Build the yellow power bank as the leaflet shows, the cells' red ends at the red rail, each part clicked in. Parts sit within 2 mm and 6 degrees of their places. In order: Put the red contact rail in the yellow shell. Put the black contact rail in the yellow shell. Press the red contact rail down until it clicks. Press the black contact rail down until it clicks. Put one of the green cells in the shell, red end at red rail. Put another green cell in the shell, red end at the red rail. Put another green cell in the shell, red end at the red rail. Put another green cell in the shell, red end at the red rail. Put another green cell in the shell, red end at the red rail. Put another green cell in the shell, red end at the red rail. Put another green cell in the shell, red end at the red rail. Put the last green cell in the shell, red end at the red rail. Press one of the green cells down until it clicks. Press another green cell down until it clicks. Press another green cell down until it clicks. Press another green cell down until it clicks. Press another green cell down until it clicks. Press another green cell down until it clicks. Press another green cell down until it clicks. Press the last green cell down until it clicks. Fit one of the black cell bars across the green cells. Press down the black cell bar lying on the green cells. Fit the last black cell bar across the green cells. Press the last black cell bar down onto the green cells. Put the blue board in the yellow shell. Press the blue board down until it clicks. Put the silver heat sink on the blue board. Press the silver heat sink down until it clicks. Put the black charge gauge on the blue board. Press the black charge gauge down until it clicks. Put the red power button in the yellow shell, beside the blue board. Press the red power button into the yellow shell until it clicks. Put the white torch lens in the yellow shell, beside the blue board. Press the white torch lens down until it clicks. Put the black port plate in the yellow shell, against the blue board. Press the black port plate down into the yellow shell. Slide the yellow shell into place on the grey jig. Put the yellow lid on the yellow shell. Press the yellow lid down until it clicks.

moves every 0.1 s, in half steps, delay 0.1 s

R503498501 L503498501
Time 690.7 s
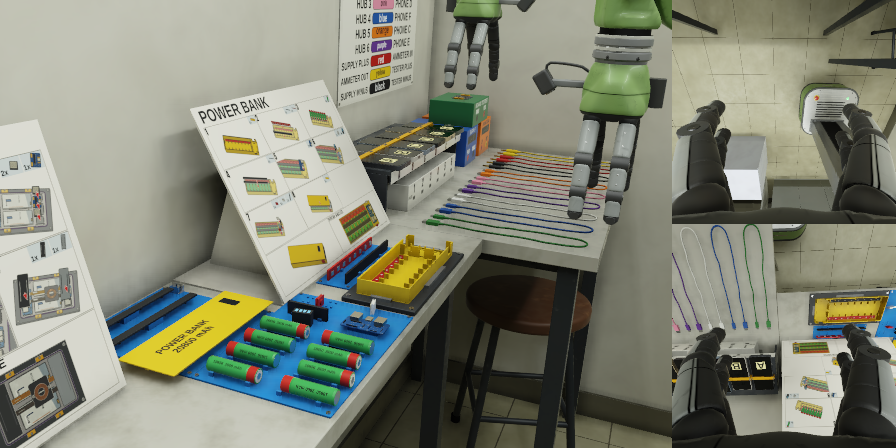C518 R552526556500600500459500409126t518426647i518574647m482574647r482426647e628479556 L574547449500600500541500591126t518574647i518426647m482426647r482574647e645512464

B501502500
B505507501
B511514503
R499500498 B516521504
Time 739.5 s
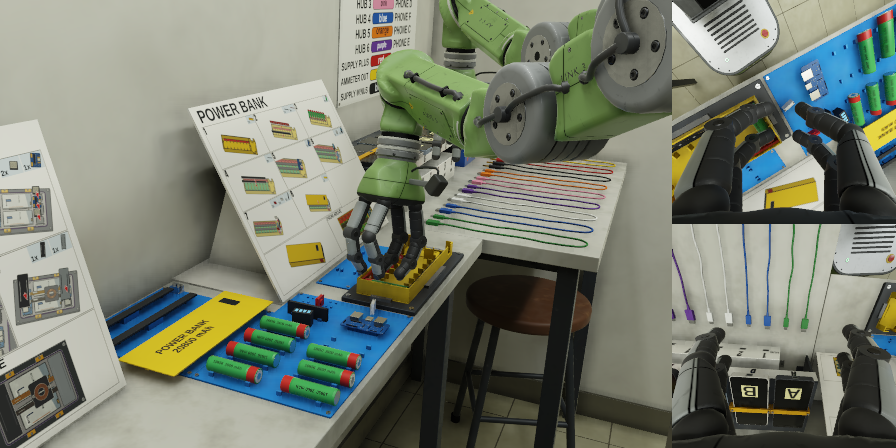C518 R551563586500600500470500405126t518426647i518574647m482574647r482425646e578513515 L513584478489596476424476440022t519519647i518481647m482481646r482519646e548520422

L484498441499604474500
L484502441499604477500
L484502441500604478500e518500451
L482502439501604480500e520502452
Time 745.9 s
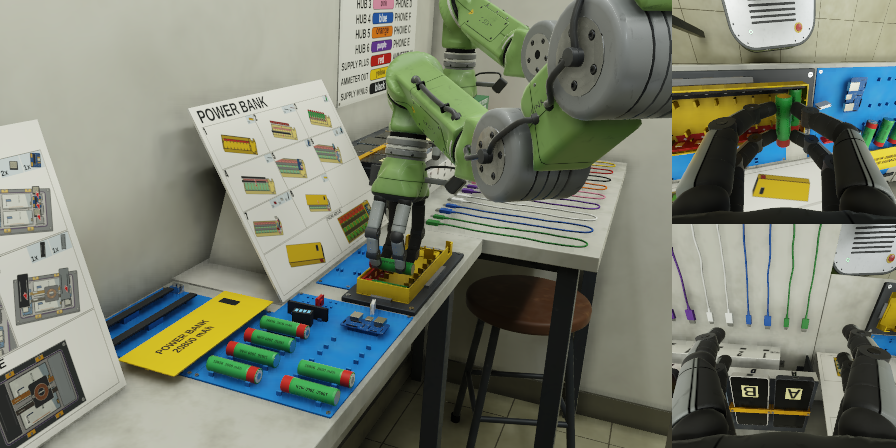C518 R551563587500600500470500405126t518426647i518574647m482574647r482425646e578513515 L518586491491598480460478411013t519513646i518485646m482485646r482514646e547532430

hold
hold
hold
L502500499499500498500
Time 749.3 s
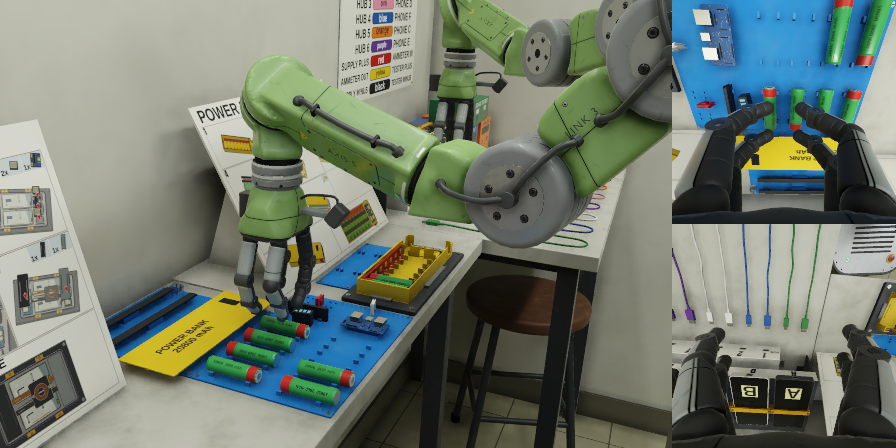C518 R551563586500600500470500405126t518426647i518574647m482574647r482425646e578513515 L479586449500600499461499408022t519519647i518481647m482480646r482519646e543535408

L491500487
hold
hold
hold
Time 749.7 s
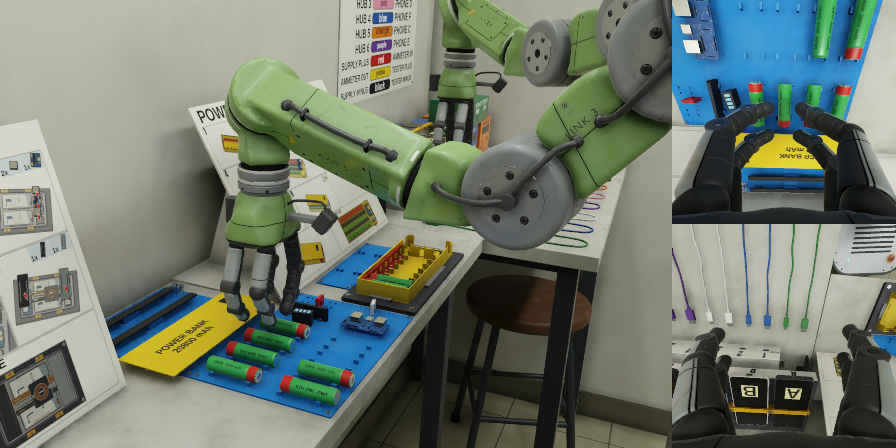C518 R551563586500600500470500405126t518426647i518574647m482574647r482425646e578513515 L477586447500600500461500408022t519519647i518481647m482480646r482519646e542535408

hold
L503510498
L507520495
L508530494
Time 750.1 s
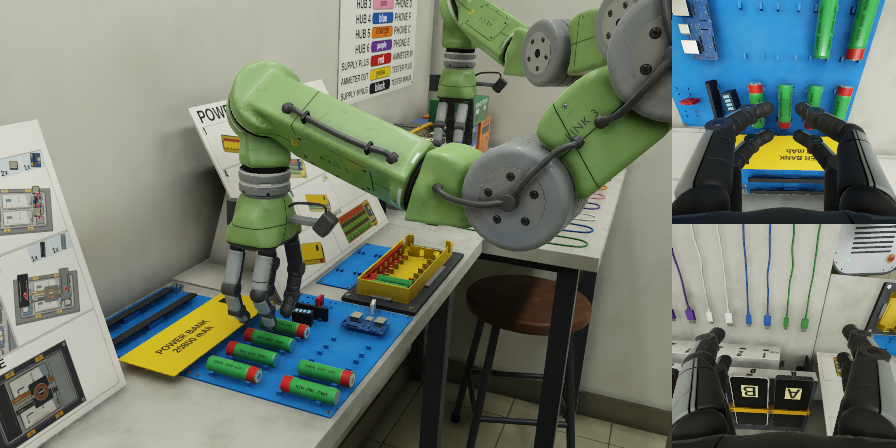C518 R551563586500600500470500405126t518426647i518574647m482574647r482425646e578513515 L477587447500600500461500408022t519519647i518481647m482480646r482519646e542536408

L508536494
L505530497
L502518499
hold
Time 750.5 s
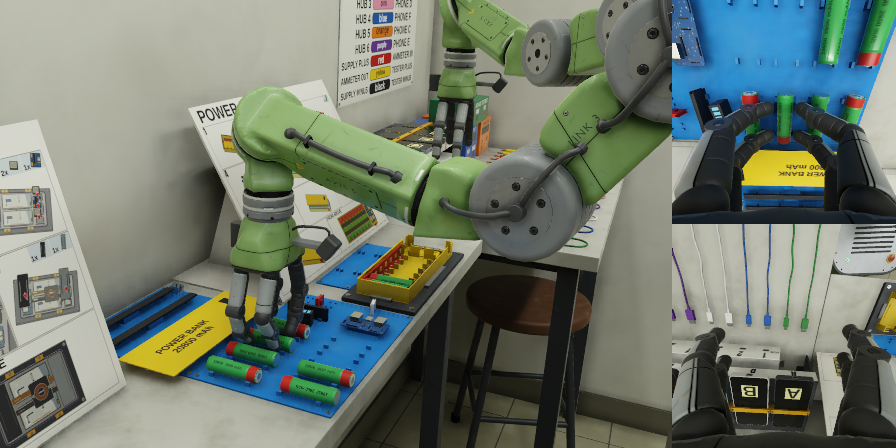C518 R551563586500600500470500405126t518426647i518574647m482574647r482425646e578513515 L478594446500600500461500408022t519519647i518481647m482480646r482519646e544538407

hold
Lt500497500i500503500m500502500r500498500
Lt500495500i500505500m500504500r500495500
Lt500495500i500505500
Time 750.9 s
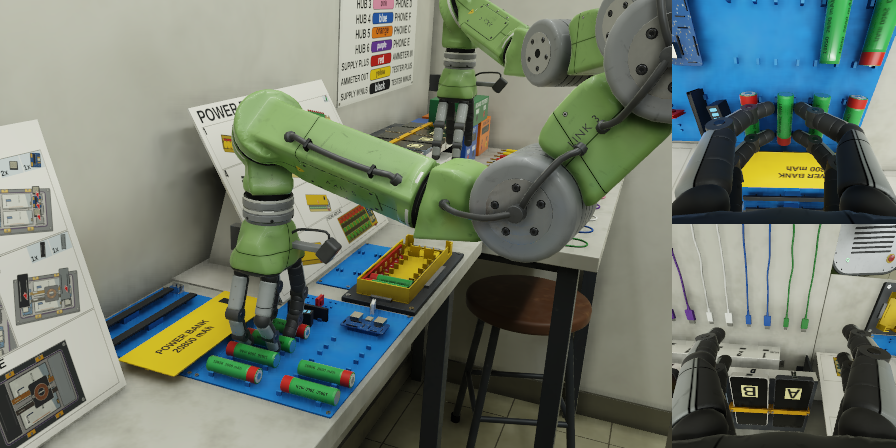C518 R551563586500600500470500405126t518426647i518574647m482574647r482425646e578513515 L478594446500600500461500408019t519518647i518482647m482481646r482518646e544538407

Lt500495500i500505500m500504500r500495500
Lt499500500i500501500m500504501r500495500
Lt500497499i500504498m500502499r500497499
Lt500493497i500511495m500508496r500491496
L502502499t500488495i500517493m500514493r500485493
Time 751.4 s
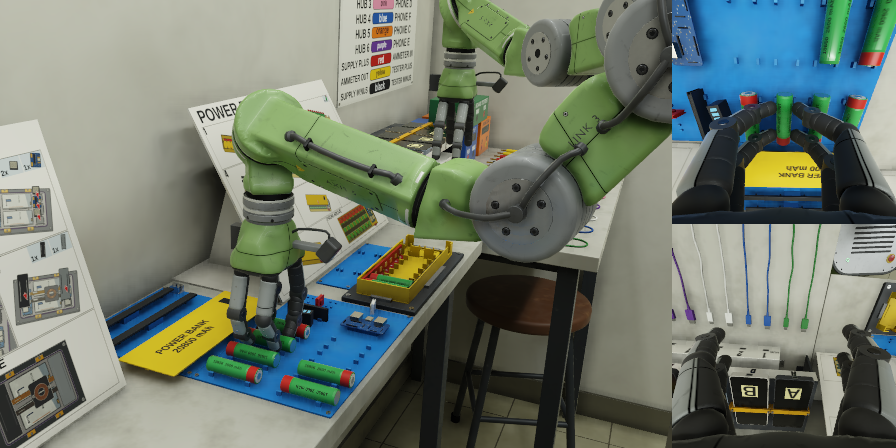C518 R551563586500600500470500405126t518426647i518574647m482574647r482425646e578513515 L478594446500600500461500408016t518516647i518484648m482484647r482515647e544538407

Lt500487495i500518493m500515494r500483493
Li500517493
Lt500488495
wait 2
L502494499
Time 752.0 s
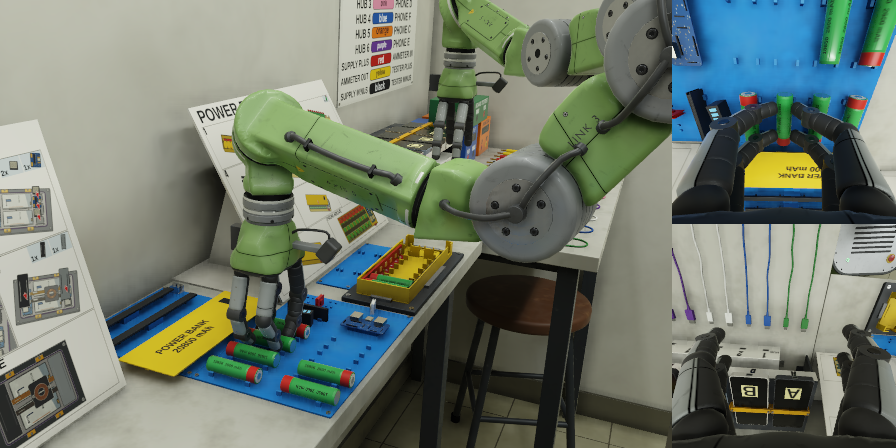C518 R551563586500600500470500405126t518426647i518574647m482574647r482425646e578513515 L478594446500600500461500408012t519514647i518486646m482486646r482514646e544538407

L502486499
L505470504
L514458513498500501500
L531456534496500501500
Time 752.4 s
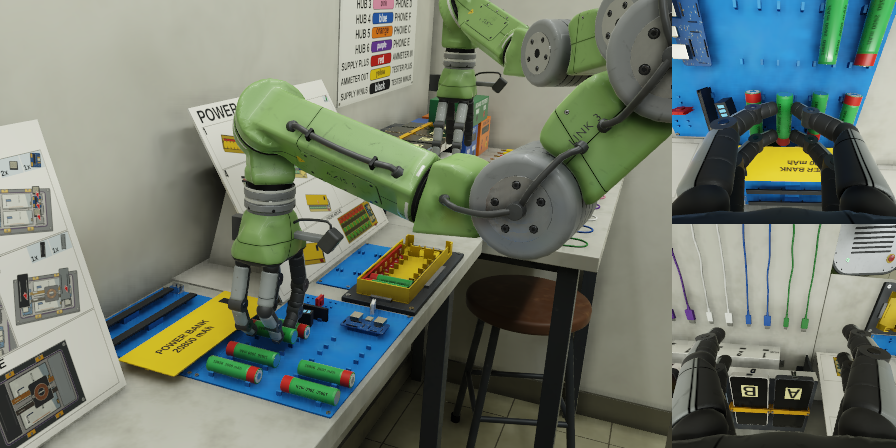C518 R551563586500600500470500405126t518426647i518574647m482574647r482425646e578513515 L479590447500600500461500408012t519514647i518486646m482486646r482514646e544537407

L549462556494500502500
L569476579491500504500
L580488595489500505500
L586498604488500504500
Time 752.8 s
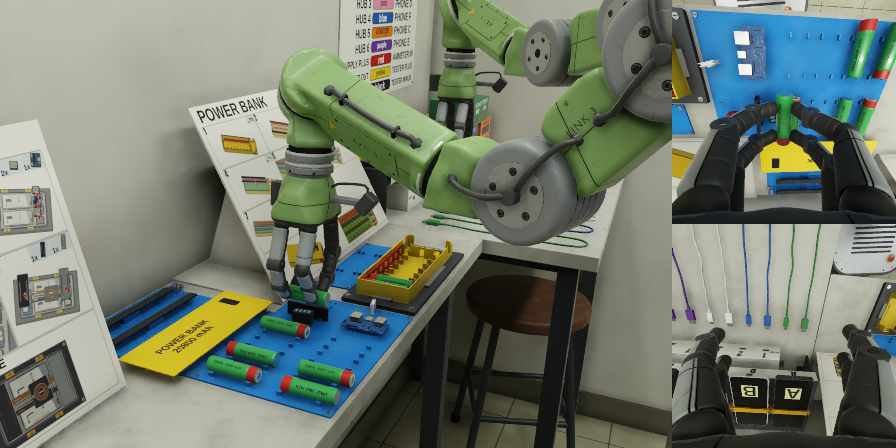C518 R551563586500600500470500405126t518426647i518574647m482574647r482425646e578513515 L490584461497600494461493408012t519514647i518486646m482486646r482514646e545535410

L588504602489500502500
L585506599491500504500
L583506596491500504500
L573506585492500503500
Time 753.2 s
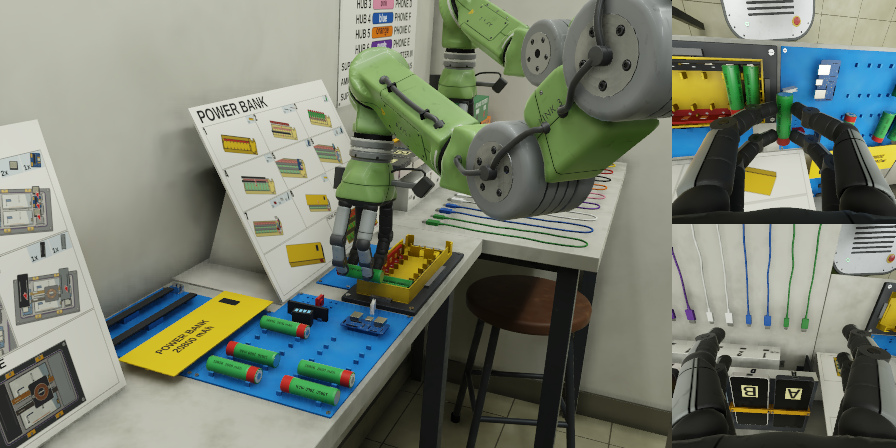C518 R551563587500600500470500405126t518426647i518574647m482574647r482425646e578513515 L508585483493599485461483409012t519514647i518486646m482486646r482514646e546534421

L560504570494500502500
L540502548
L521502524500500500500
L510502508
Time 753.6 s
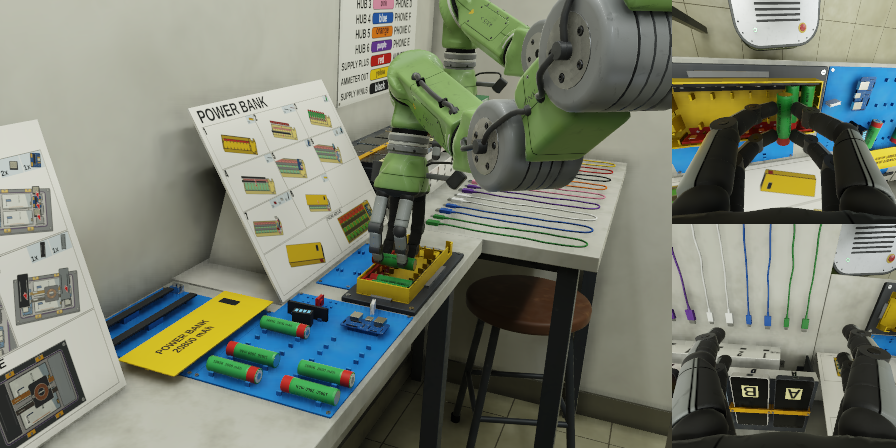C518 R551563587500600500470500405126t518426647i518574647m482574647r482425646e578513515 L519586495491598480462478410012t519514647i518486646m482486646r482514646e547531434

L503498501
hold
hold
hold
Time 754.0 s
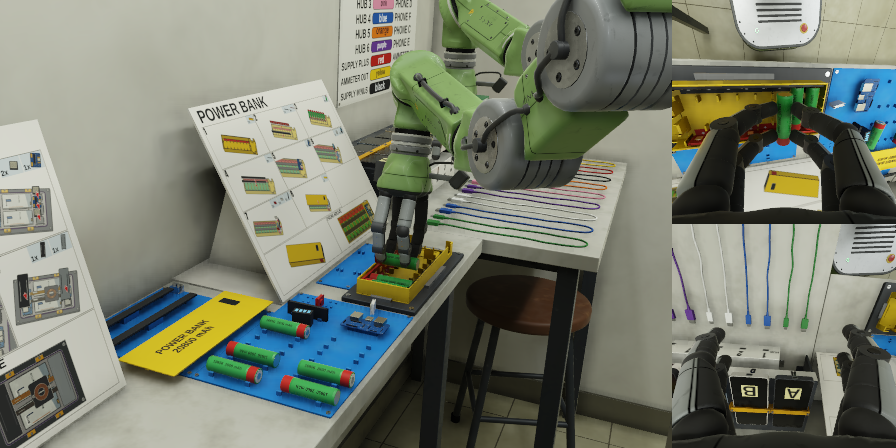C518 R551563586500600500470500405126t518426647i518574647m482574647r482425646e578512515 L520586497491598480462478410012t519514647i518486646m482486646r482514646e547531435

L501500497502498499500
L501504497
L501510494
L501514497
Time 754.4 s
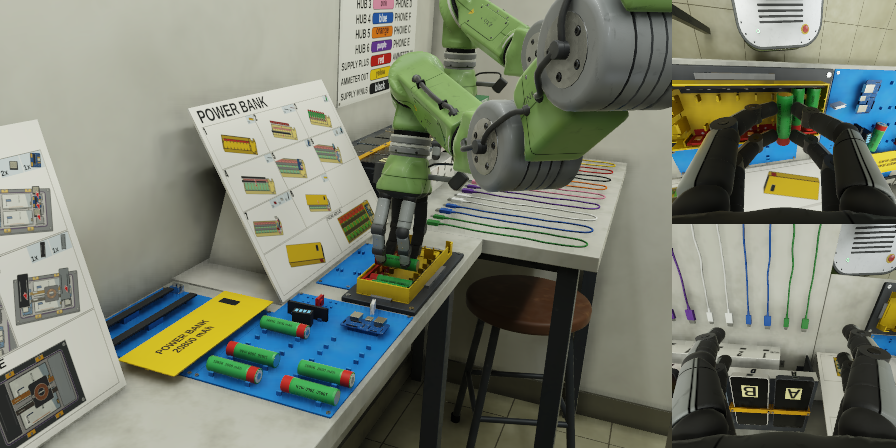C518 R551563586500600500470500405126t518426647i518574647m482574647r482425646e578512515 L520587497492598481462479410012t519514647i518486646m482486646r482514646e547531435

L501514497
L502514499
L502508499
L501502497
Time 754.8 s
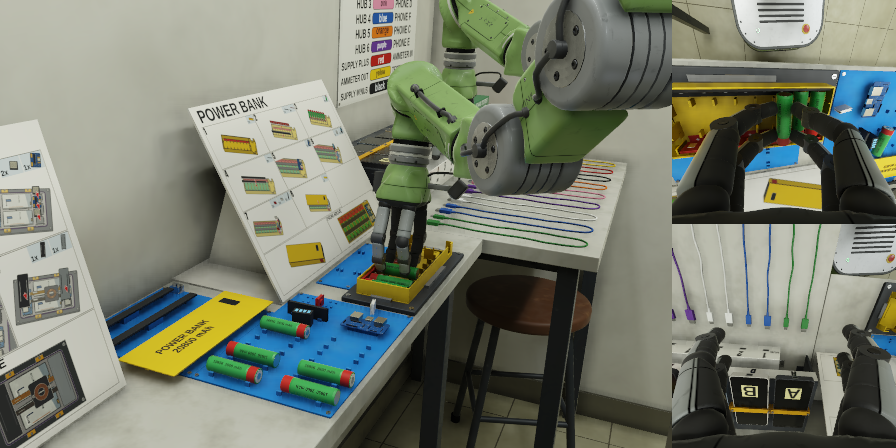C518 R551563586500600500470500405126t518426647i518574647m482574647r482425646e578513515 L520590497492598480463479410012t519514647i518486646m482486646r482514646e547532435

hold
hold
Lt500491496i500512496m500511496r500488495
Lt500497499i500504499m500504499r500496499
Lt500501500i500499500m500499500r500501500
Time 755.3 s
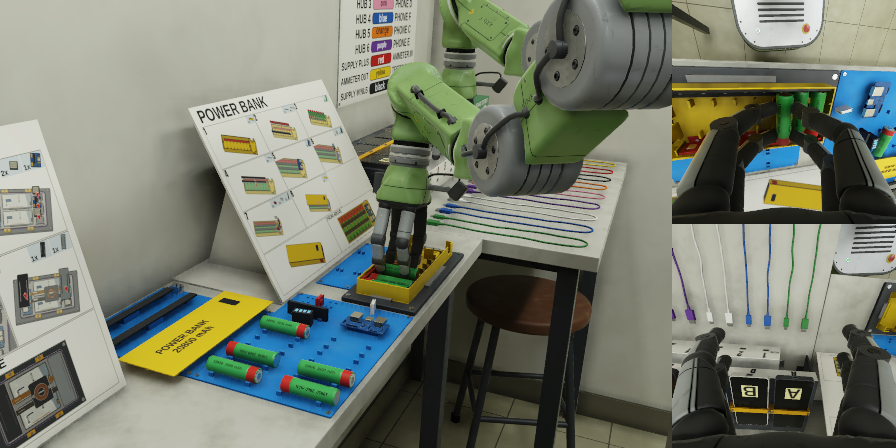C518 R551563586500600500470500405126t518426647i518574647m482574647r482425646e578513515 L520590496492598481462479410013t519514646i518486647m482485646r482514646e547532435

Lt500501500r500501500
Lt500502500i500499500m500499500r500502500
Li500499500m500499500
Lt500502500i500498500r500502500
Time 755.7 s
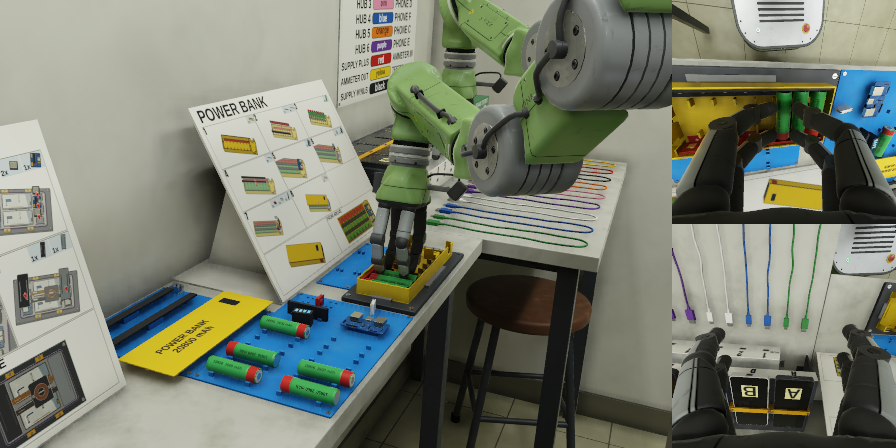C518 R551563586500600500470500405126t518426647i518574647m482574647r482425646e578513515 L520590496492598481462479410016t519516647i518484647m482484646r482516647e547532435

hold
hold
L501494497
L501488494500504500500
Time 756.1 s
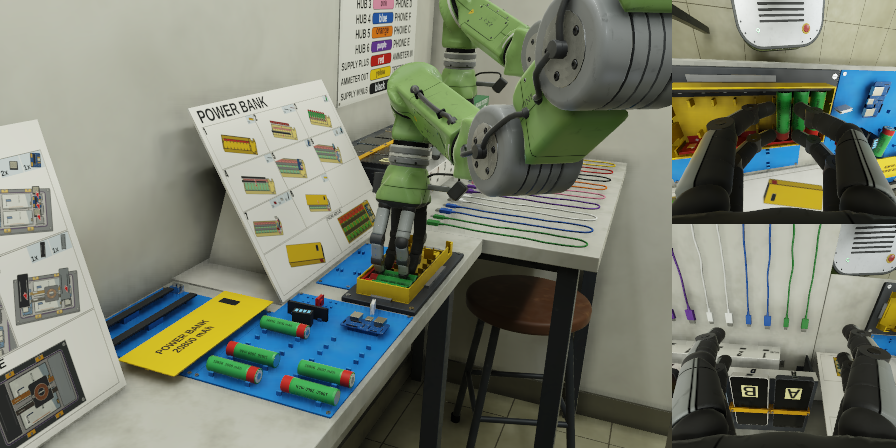C518 R551563586500600500470500405126t518426647i518574647m482574647r482425646e578512515 L520590496492598481462479410019t519518647i518483647m482483646r482517647e547532435

L498480487501514497500m500499500
L493474473500530493500t500502500i500498500m500497500r500502500
L487474453499554488500
L483482436499576484500r500502500
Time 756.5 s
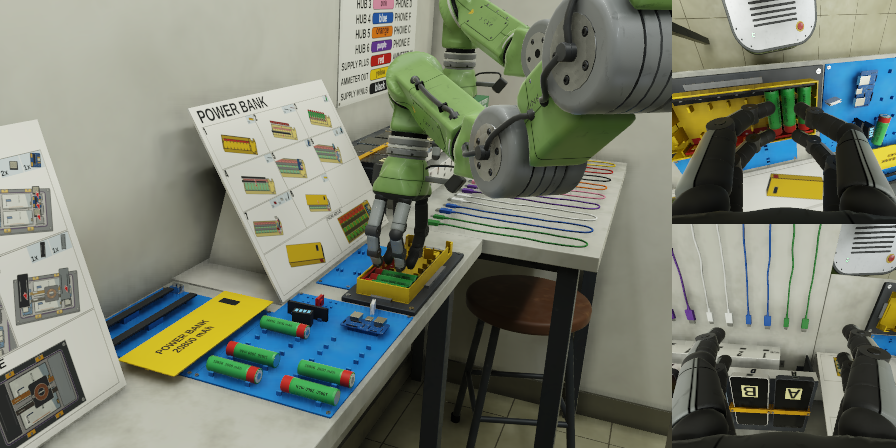C518 R551563587500600500470500405126t518426647i518574647m482574647r482425646e578512515 L518586493492598482447481417021t519519647i518482647m482482646r482518647e547532432

L479490424498592482500
L476496419499602484500
L477498417500604483500
L477500417499606484500
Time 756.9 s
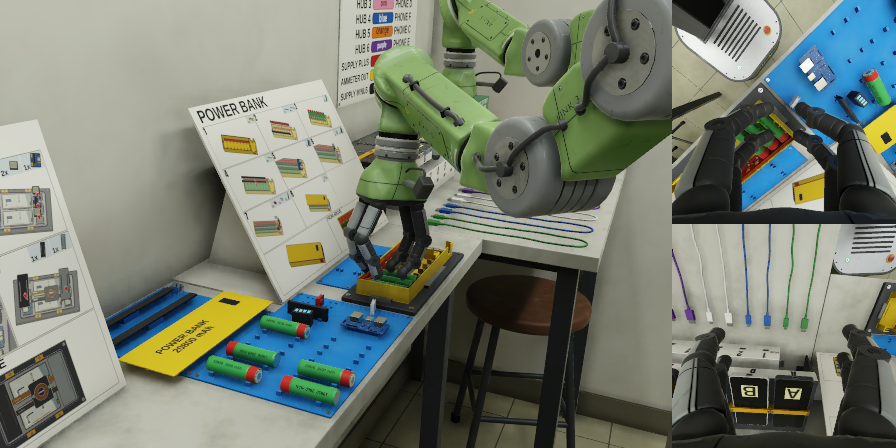C518 R551563586500600500470500405126t518426647i518574647m482574647r482425646e578512515 L514584477494599487405490470023t519520647i518481647m482480646r482519647e549532418

L477500417500606486500
L477502417501606487500
L477504417502606489500
L477504417502606492500
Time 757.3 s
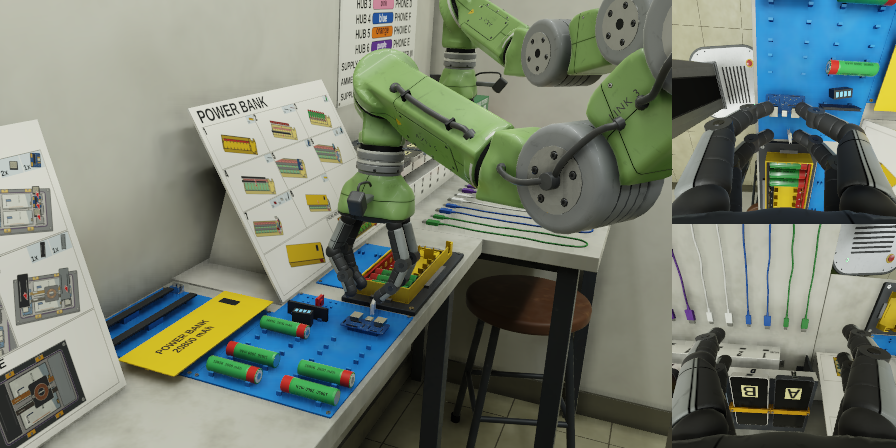C518 R551563586500600500470500405126t518426647i518574647m482574647r482425646e578512515 L509584462497600491407500537023t519520647i518481647m482480646r482519647e554531404

L477504417502606492500
L477506417503606493500
L477506417503606493500
L476506419504604495500
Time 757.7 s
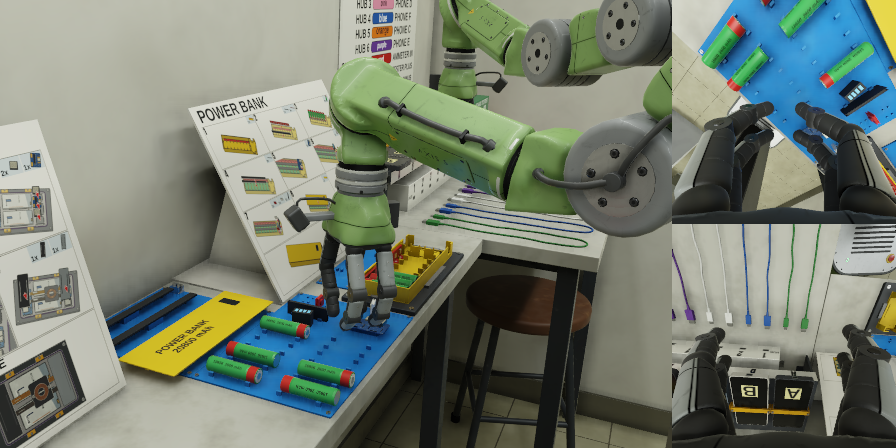C518 R551563586500600500470500405126t518426647i518574647m482574647r482425646e578512515 L503585442499600497469503595023t519520647i518481647m482480646r482519647e561528395

L480506429503592498500
L484504441504576499500
L490502461502552499500
L495502479500528500500e506502501
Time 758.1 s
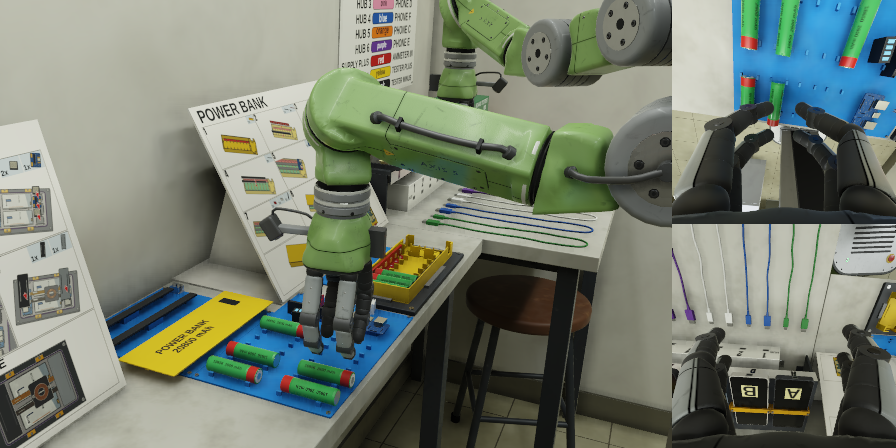C518 R551563586500600500470500405126t518426647i518574647m482574647r482425646e578513515 L499586429500600501531499595023t519520647i518481647m482480646r482519647e567524393

L498500489e503506501
Le500504500
L502498499500500500500
hold
hold
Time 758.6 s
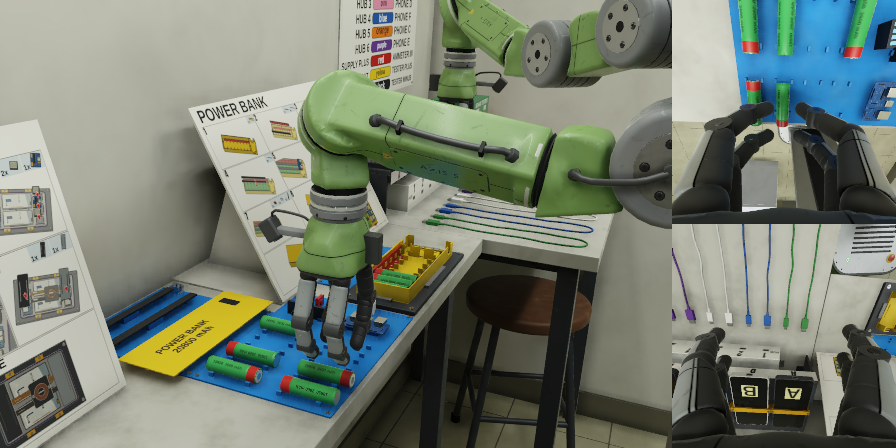C518 R551563586500600500470500405126t518426647i518574647m482574647r482425646e578513515 L499586427500600501538499592023t519520647i518481647m482480646r482519647e568525393

hold
L496510498
L493520500498502501500
L491530501
L493536500
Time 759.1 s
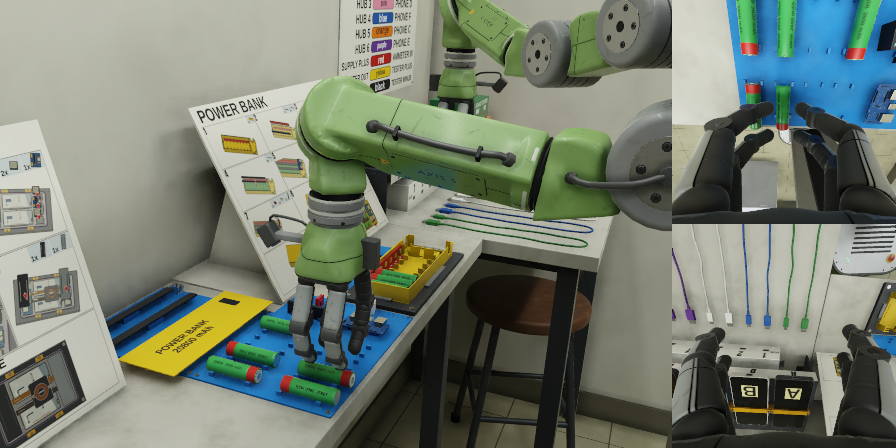C518 R551563586500600500470500405126t518426647i518574647m482574647r482425646e578513515 L498588427500600500539500592023t519520647i518481647m482480646r482519647e567525394

L494528499
L499516498
L502508499
L502502499
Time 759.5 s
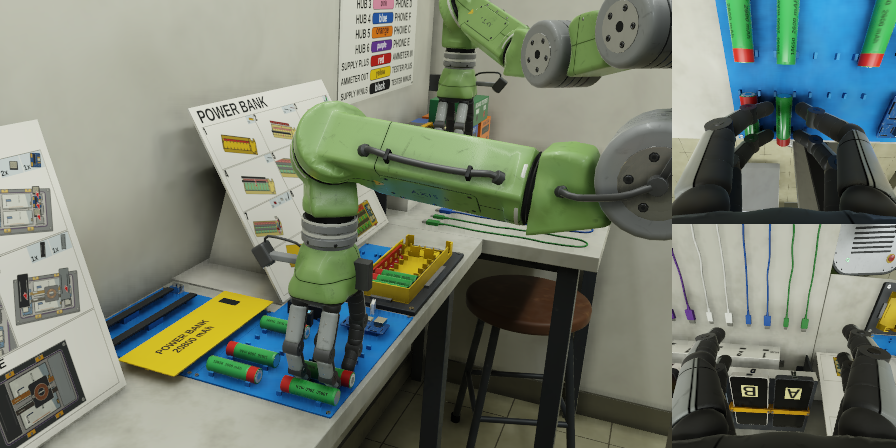C518 R551563586500600500470500405126t518426647i518574647m482574647r482425646e578513515 L496594427500600500539500592023t519520647i518481647m482480646r482519647e566527394

hold
Lt500497500i500503500m500502501r500497500
Lt500495500i500505500m500504501r500495500
Lt500495500i500505500m500504500r500495500
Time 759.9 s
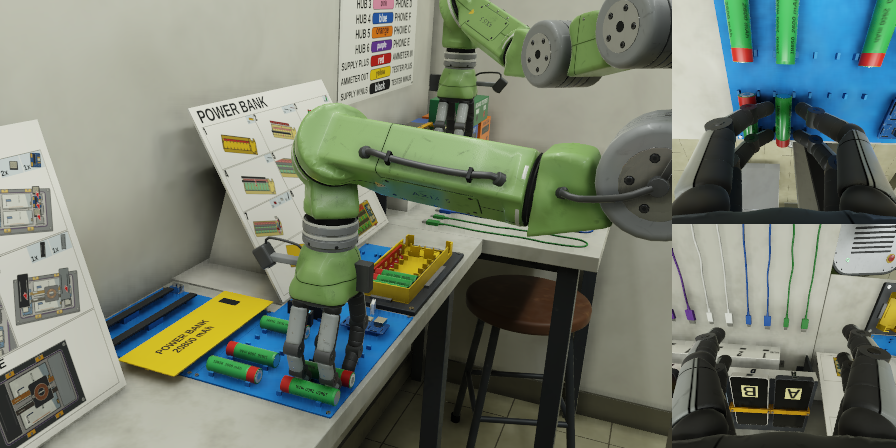C518 R551563586500600500470500405126t518426647i518574647m482574647r482425646e578513515 L496595427500600500539500592021t519519647i518482647m482481646r482519647e566528394

Lt500495500i500505500m500501500r500495500
Lt500497499i500504498m500505498r500496498
Lt500494497i500510496m500511496r500491496
hold
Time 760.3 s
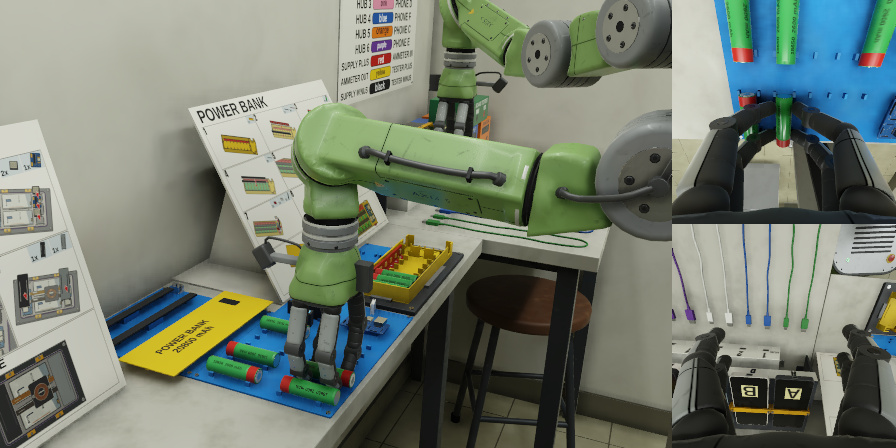C518 R551563586500600500470500405126t518426647i518574647m482574647r482425646e578513515 L496595427500600500539500592015t519515647i518484647m482483647r482516647e566528394

Lt500492497i500512496m500510497r500491497
Lt500491497i500513495m500510497r500490497
Li500514494m500512496r500489496
Lt500490496i500515494m500513496r500488496
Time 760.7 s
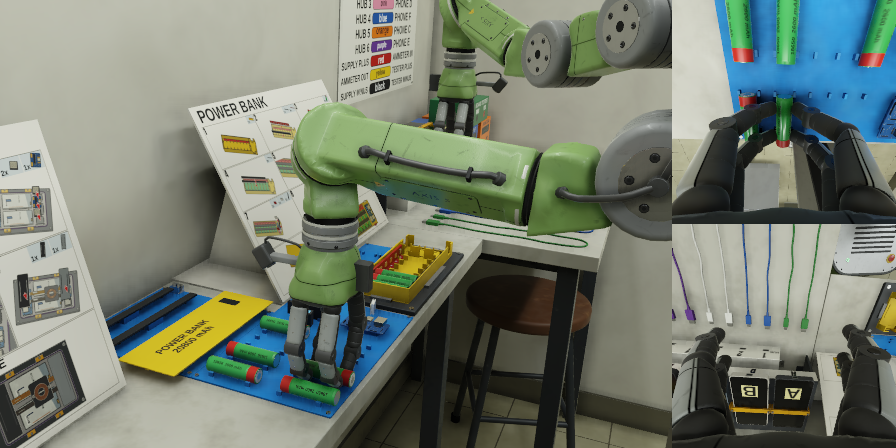C518 R551563586500600500470500405126t518426647i518574647m482574647r482425646e578513515 L496595427500600500539500592013t519515646i518485647m482485646r482514646e566528394

Lt500489495i500517493m500514495r500486495
L502496499t500488495i500518493m500516494r500485494
L502488499
L502472503500494500500
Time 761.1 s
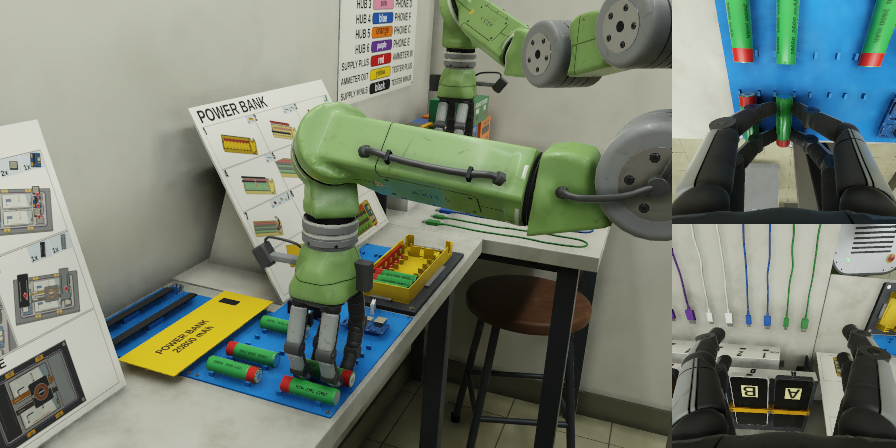C518 R551563586500600500470500405126t518426647i518574647m482574647r482425646e578513515 L496594427500600500539500592013t519514646i518485646m482485646r482514646e566527394

L505460511498484501500
L513458530497462502500
L520464550497438502500
L526476570498416504500
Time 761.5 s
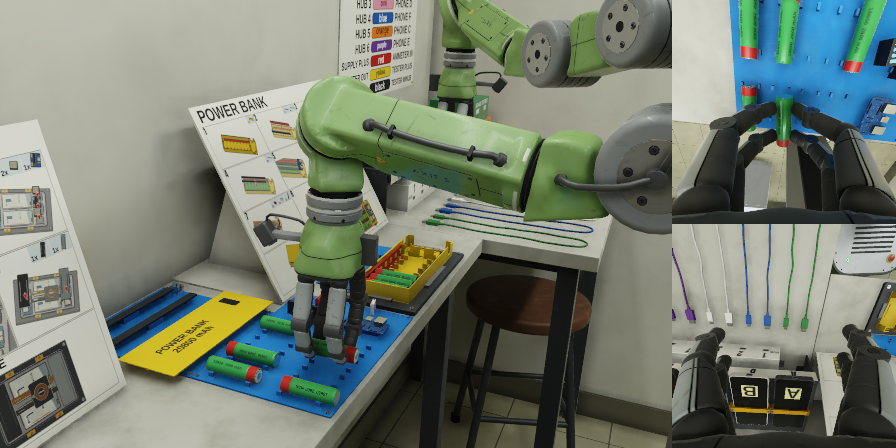C518 R551563586500600500470500405126t518426647i518574647m482574647r482425646e578513515 L498587431499600499526502597013t519514646i518486646m482485646r482514646e565526394

L530488582497400507500
L533496587497392507500
L532498589497388507500
L532500589498390508500
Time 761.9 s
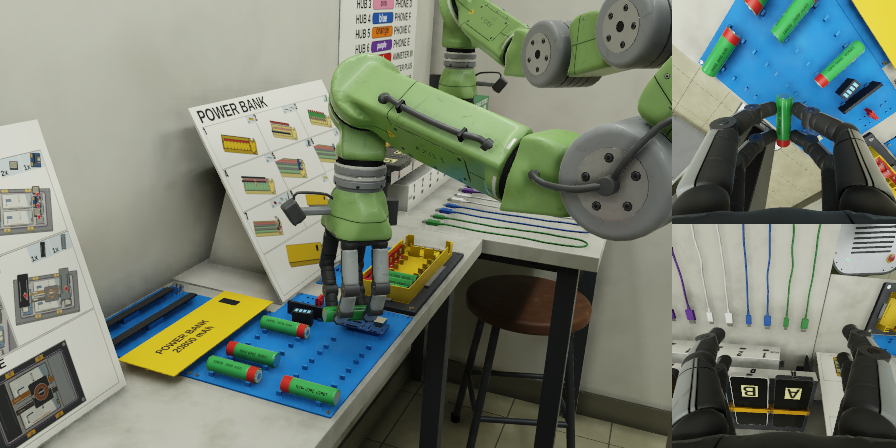C518 R551563586500600500470500405126t518426647i518574647m482574647r482425646e578513515 L503584445497600495467504594013t519514646i518486646m482485646r482514646e560529396

L534500591498390511500
L535502590499388513500
L534502588500388514500
L533502587501390516500
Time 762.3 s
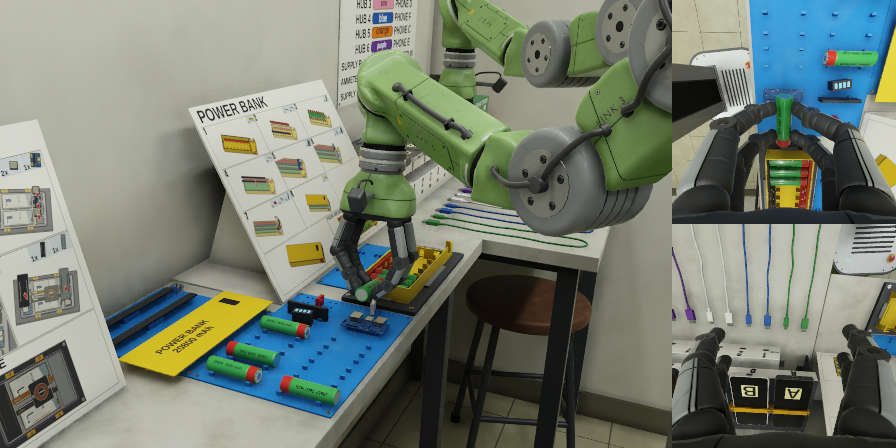C518 R551563586500600500470500405126t518426647i518574647m482574647r482425646e578513515 L510584467495599489405499531013t519514646i518486646m482485646r482514646e552533408

L532502589502390518500
L532504589504390519500
L533504587504392519500
L529504577505404518500
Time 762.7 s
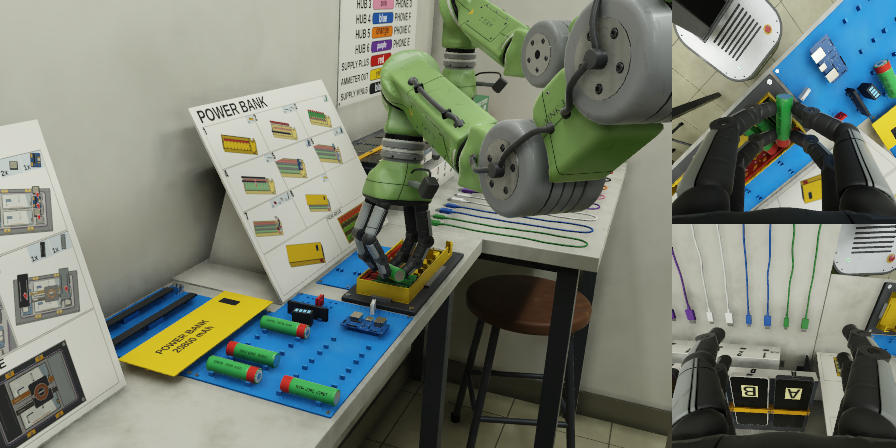C518 R551563586500600500470500405126t518426647i518574647m482574647r482425646e578513515 L517585486493598484413486453013t519514646i518486646m482485646r482514646e548534424

L523502562506420515500
L516502540505446511500
L509500520503470505500
L503500505502488503500
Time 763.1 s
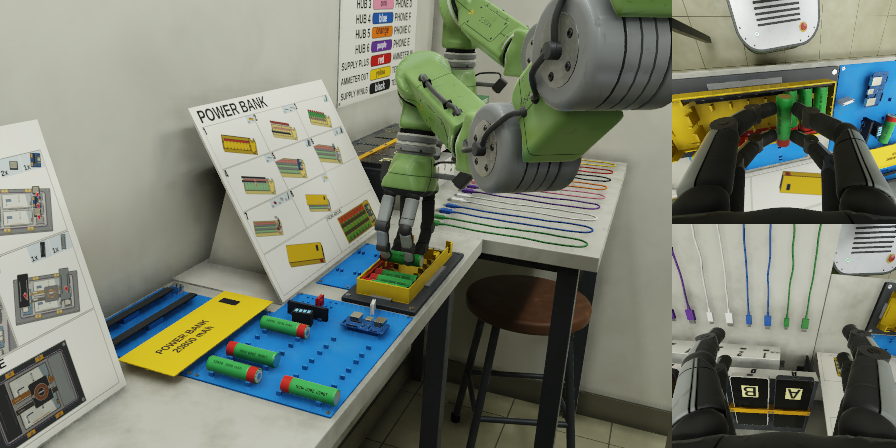C518 R551563587500600500470500405126t518426647i518574647m482574647r482425646e578513515 L522586500491598481456479413013t519514646i518486646m482485646r482514646e547532438

hold
hold
L501498497502500499500
hold
